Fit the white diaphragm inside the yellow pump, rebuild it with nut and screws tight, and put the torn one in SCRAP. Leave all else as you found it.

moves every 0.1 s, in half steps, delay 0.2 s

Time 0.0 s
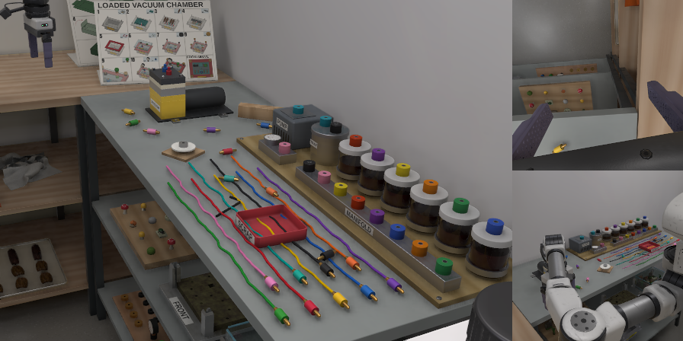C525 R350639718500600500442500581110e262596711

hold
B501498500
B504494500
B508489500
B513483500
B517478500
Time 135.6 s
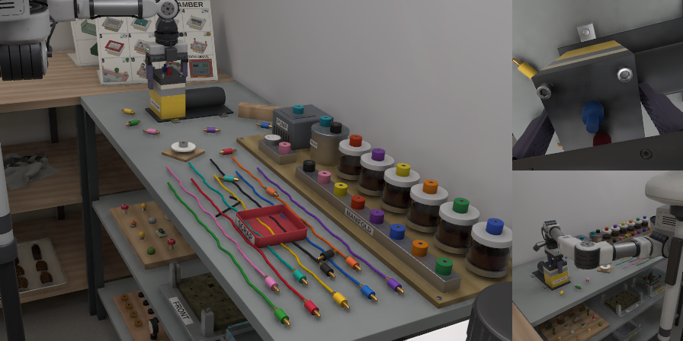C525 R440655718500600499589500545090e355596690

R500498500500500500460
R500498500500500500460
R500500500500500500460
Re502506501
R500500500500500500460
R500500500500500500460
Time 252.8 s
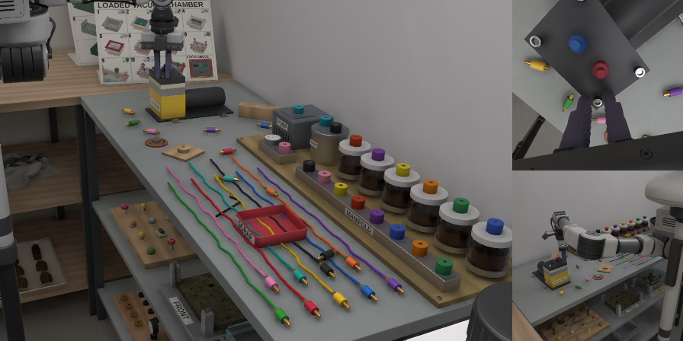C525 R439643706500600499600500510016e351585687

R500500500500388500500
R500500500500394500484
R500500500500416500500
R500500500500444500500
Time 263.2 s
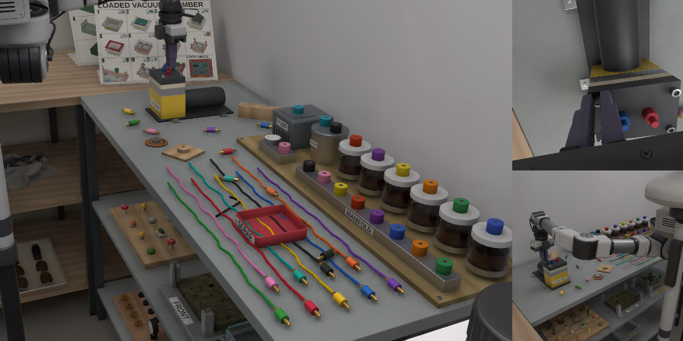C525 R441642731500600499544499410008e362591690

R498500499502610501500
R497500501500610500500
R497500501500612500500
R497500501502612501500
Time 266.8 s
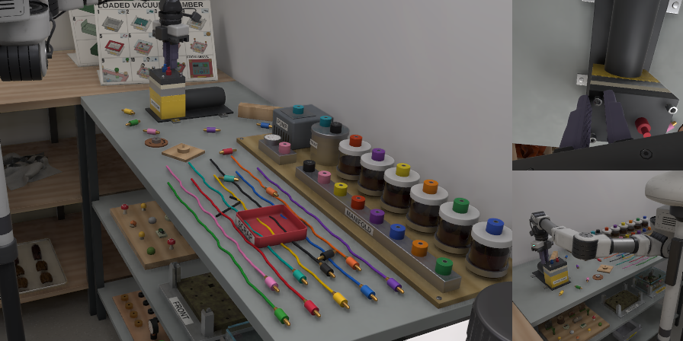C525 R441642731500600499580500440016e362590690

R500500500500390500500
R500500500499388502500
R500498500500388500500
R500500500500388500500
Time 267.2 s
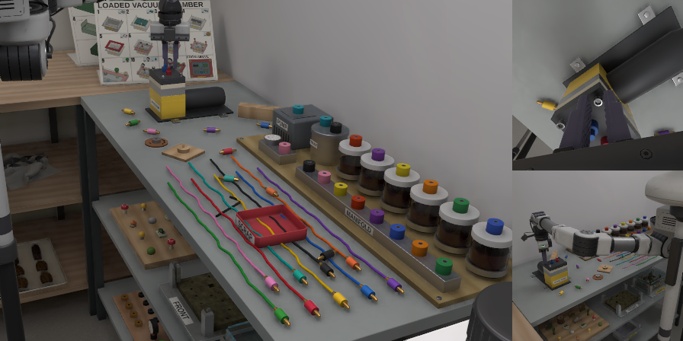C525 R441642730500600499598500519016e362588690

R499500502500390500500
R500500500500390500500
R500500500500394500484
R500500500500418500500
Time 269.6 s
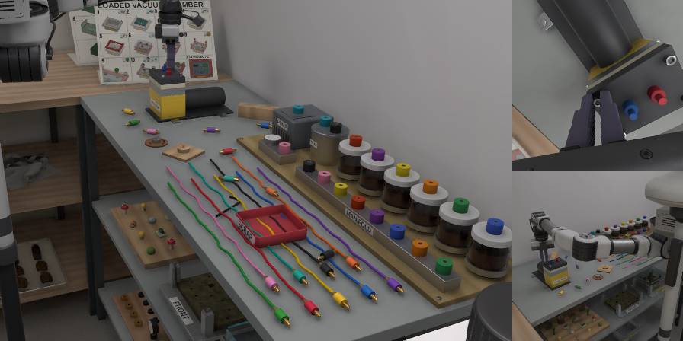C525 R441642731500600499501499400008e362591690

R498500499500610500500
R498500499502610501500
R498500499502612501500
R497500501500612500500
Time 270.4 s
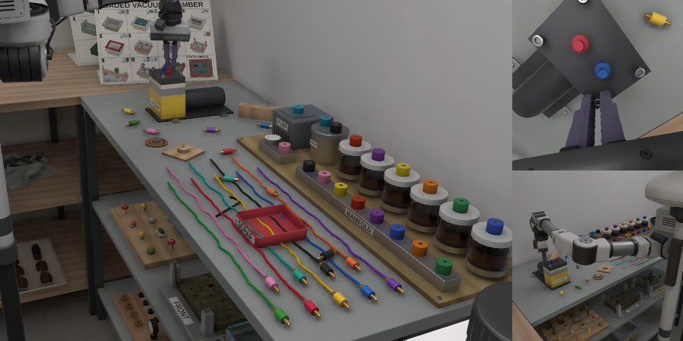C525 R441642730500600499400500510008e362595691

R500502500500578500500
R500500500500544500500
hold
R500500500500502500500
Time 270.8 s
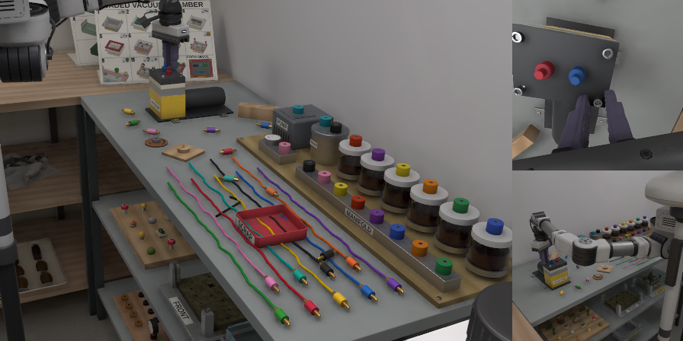C525 R441643731500600499426501568018e362596691

hold
hold
hold
R500500500500460500500
R500500500500418500500
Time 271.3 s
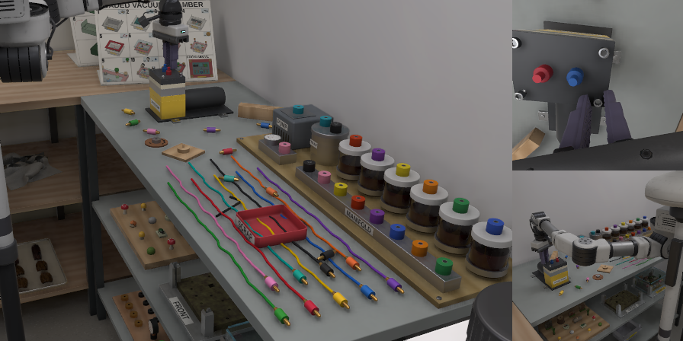C525 R441643731500600499428501569016e362596691

R500500500500398500500e500500500
R500500500500392500500
R500500500500388500500
R500498500500388500500
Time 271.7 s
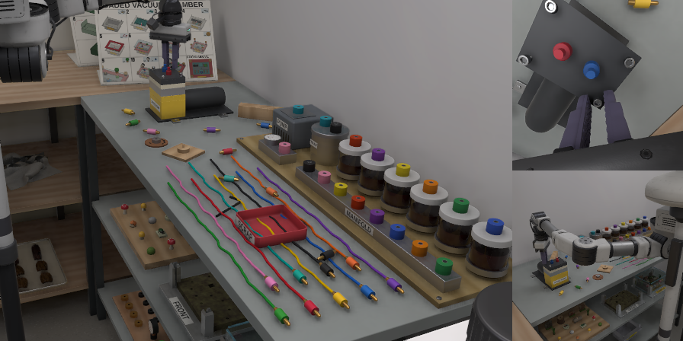C525 R441643731500600499401500517016e362595691

R500500500500390500500
R500500500500388500500
R500500500500388500500
R500500500500388500500
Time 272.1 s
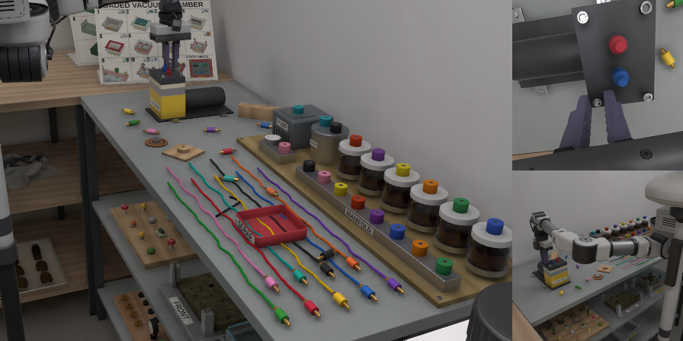C525 R441643730500600499421499438016e362594691

R500500500500388500500
R500500500500390500500
R500500500501390498500
R499500502501388498500e500496500
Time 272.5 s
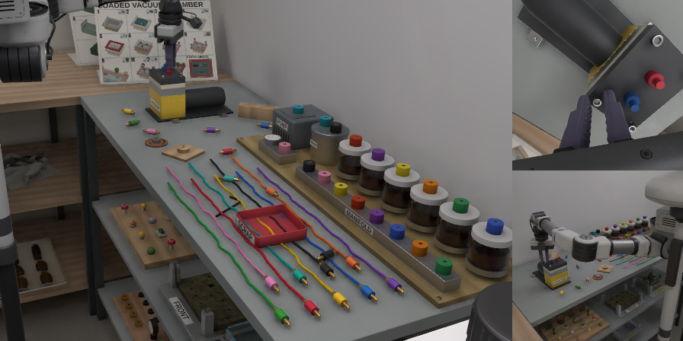C525 R441643730500600499504499400016e362592691

R499498502500388500500
R500500500500388500500
R501500498500390500500
R500500500500390500500
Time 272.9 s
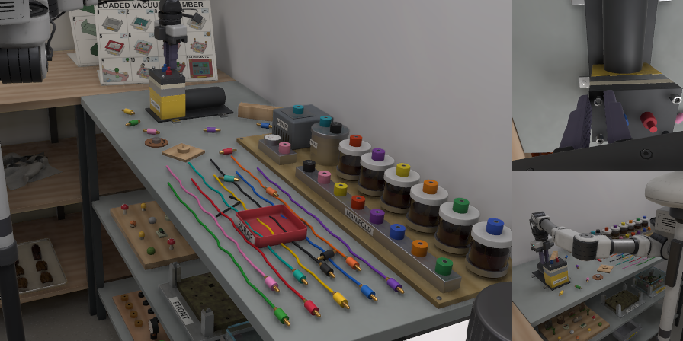C525 R441643731500600499570500428016e362591690

R500500500500388500500
R500500500500388500500
R500500500500388500500
R500500500500388500500e496496498
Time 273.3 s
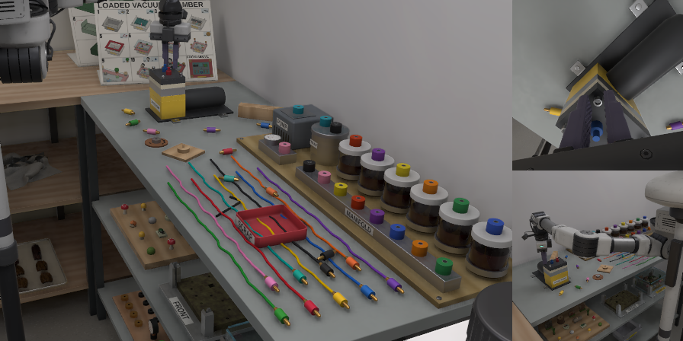C525 R441643730500600499600500503016e362588690

R500498500500390500500
R500500500500390500500
R500500500500388500500
R500500500500392500484
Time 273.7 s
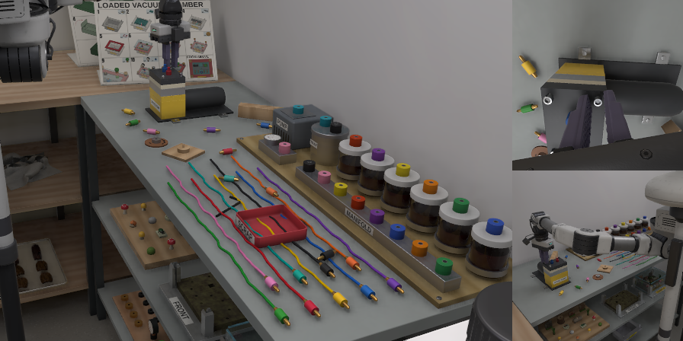C525 R441643731500600499565501576016e362586690

R500500500500416500500
R500498500500446500500
R500500500500484500500
R500502500500520500500
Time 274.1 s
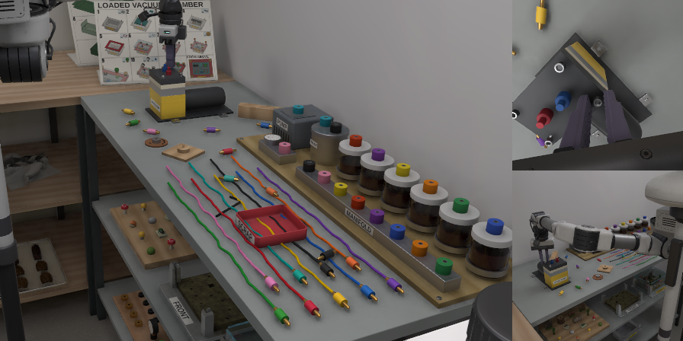C525 R441643731500600499501501600015e362583689

R500502500500560500500
R500502500500592500500
R500502500500606500500
R500502500500608500500
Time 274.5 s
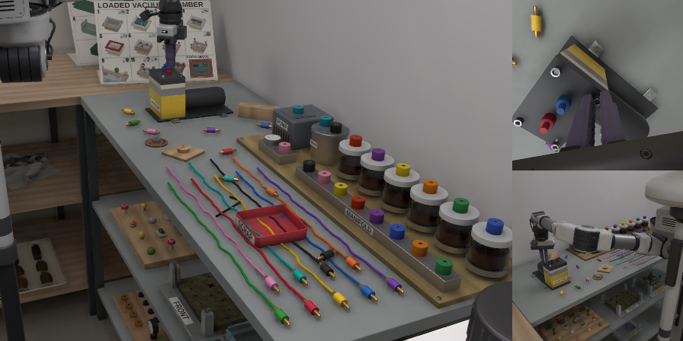C525 R441643731500600499526501597008e362583689

R500502500500608500500
R498502499500608500500
R498502499500608500500
R498502499500608500500
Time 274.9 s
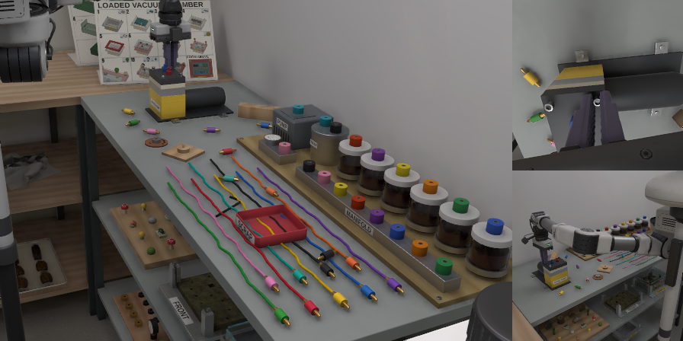C525 R441643731500600499588500548008e362586690

R498502499500608500500e498520504
R498502499500608500500
R498502499500608500500
R498502499500608500500
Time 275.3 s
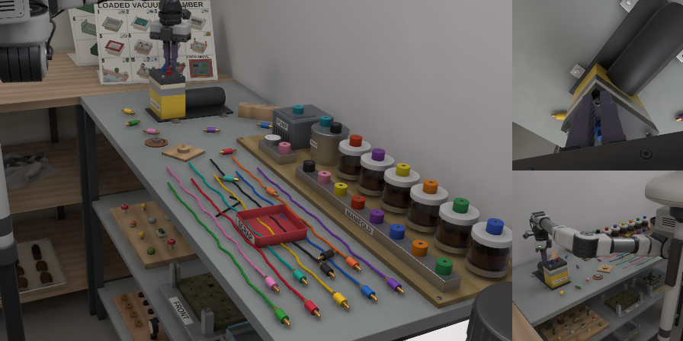C525 R441643731500600499595500469008e362589690

R498502499500608500500
R498502499500608500500
R498502499500608500500
R498502499500608500500
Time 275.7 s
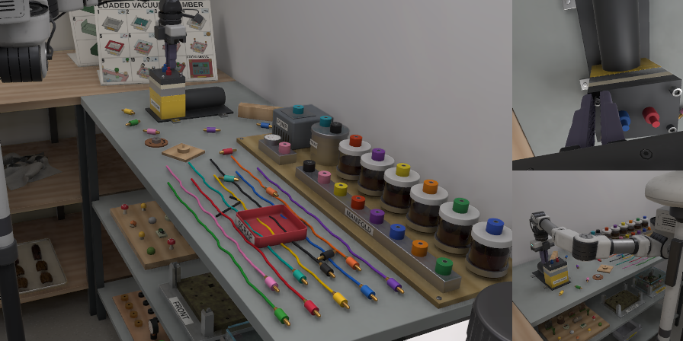C525 R441643731500600499543499410008e362591690

R498502499502608501500
R498502499502608501500
R498502499500608500500
R498502499499606502500
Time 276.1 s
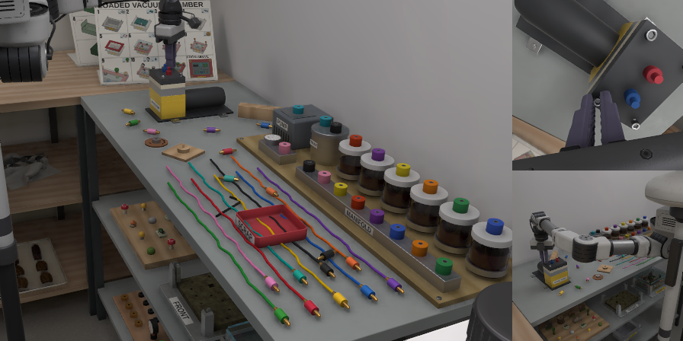C525 R441643731500600499464500407008e362593691

R498502499499606502500
R498502499500608500500e499514502
R498502499500608500500
R498502499500608500500
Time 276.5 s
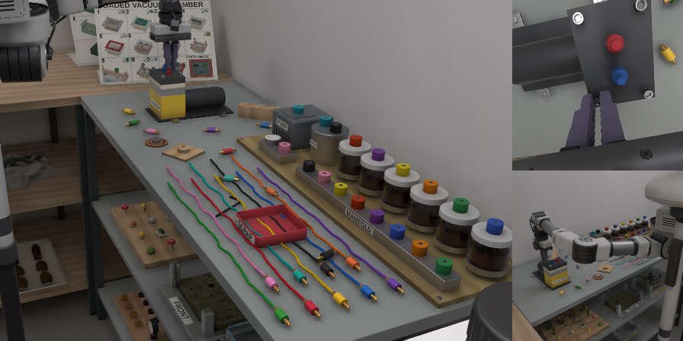C525 R441643731500600499408500461008e362594691

R500502500500608500500
R500502500500604500510
R500502500500582500508
R500502500500556500500
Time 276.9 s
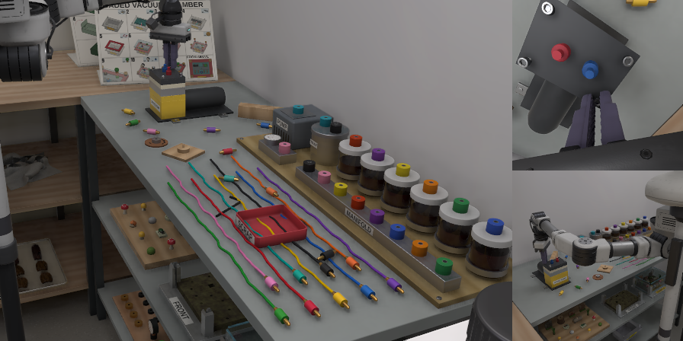C525 R441643731500600499408501540008e362596691

R500500500502530501500
hold
hold
hold
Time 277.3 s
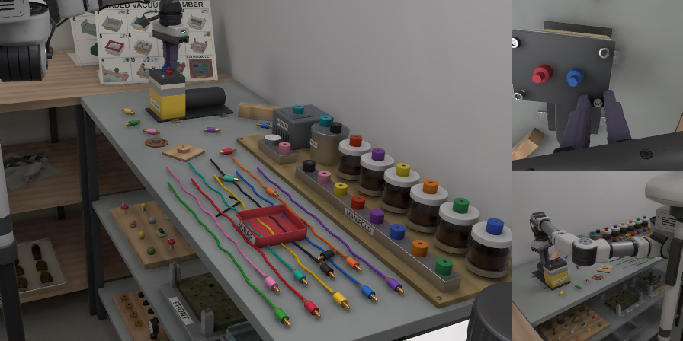C525 R441643730500600500428500570016e362596691

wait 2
R500500500500456500500
R500500500500412500500
R500500500500394500500
R500500500500390500500
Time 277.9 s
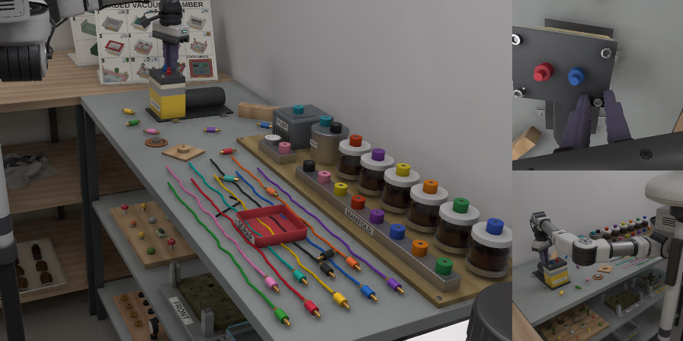C525 R441643731500600500420500560016e362596691

R500500500498390499500
R500500500499390497500e500500500
R500500500500388500500
R500500500500388500500
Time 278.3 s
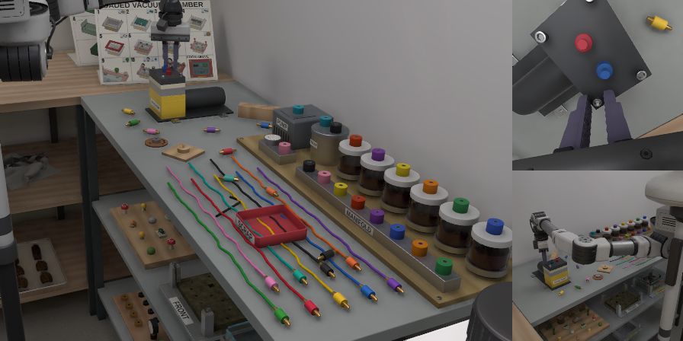C525 R441643731500600499401500483016e362594691

R500500500500388500500
R498500499500388500500
R500500500500388500500
R500500500500390500500e502496501
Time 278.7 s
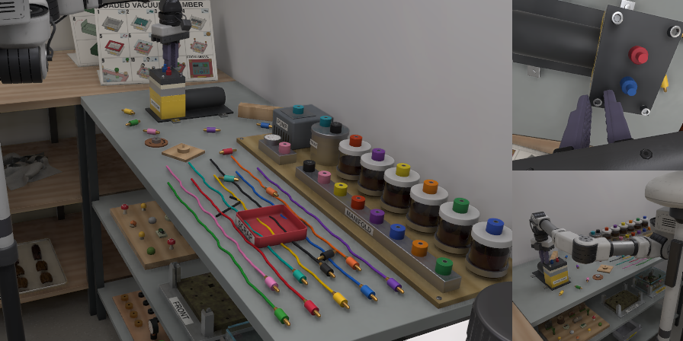C525 R441643731500600499447499415016e362593691

R500500500500390500500
R500500500500388500500
R500500500500388500500
R500500500500388500500
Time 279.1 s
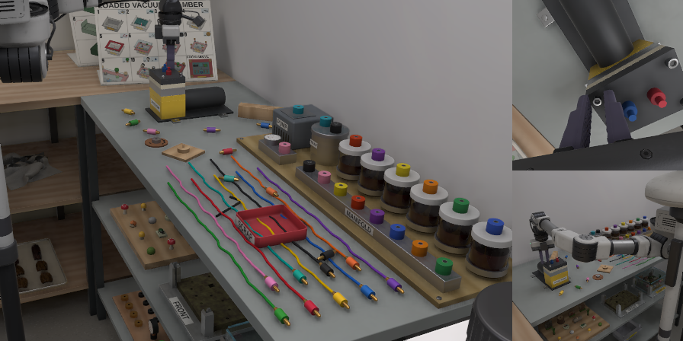C525 R441643730500600499527499404016e362592691

R500500500500388500500
R500500500500390500500
R499500502500390500500
R500500500500388500500e498496499
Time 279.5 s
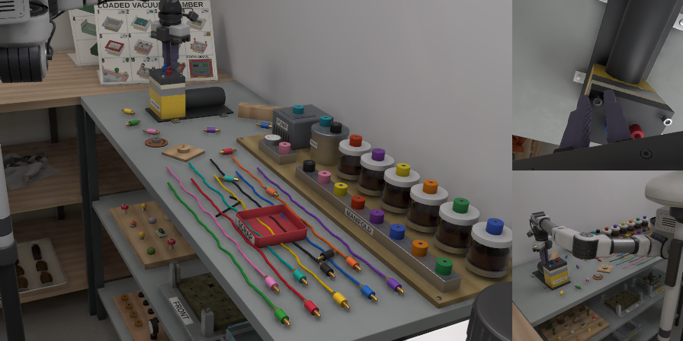C525 R441643730500600499590499456016e362589690

R500500500500388500500
R500500500500388500500
R500498500500388500500
R500500500500390500500
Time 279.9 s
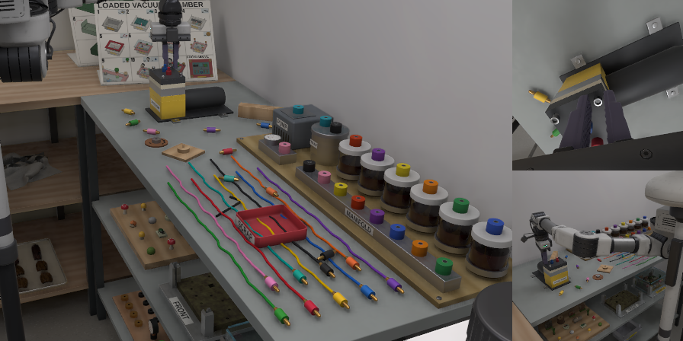C525 R441643730500600499593500537016e362588690

R500500500500390500500
R500500500500392500484
R500500500500414500500
R500500500500444500500
